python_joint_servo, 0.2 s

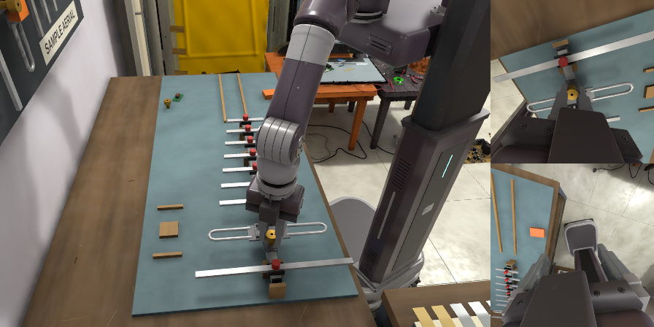R joints -42 37 1 113 0 29 42, 342 67 260, 0 0 -100, 0 -100 0, 94. L joints 123 74 15 47 0 44 6, -224 632 92, 0 0 -100, 78 62 0, 21. Torso joints 830. Base. Camera -612 948 667, 65 -42 -63, -53 -85 2
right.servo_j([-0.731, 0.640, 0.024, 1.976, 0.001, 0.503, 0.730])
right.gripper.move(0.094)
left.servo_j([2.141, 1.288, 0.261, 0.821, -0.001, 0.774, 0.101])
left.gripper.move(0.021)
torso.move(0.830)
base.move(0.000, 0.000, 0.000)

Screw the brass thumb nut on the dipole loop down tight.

left.servo_j([2.140, 1.289, 0.260, 0.819, -0.005, 0.775, -0.436])
left.gripper.move(0.000)
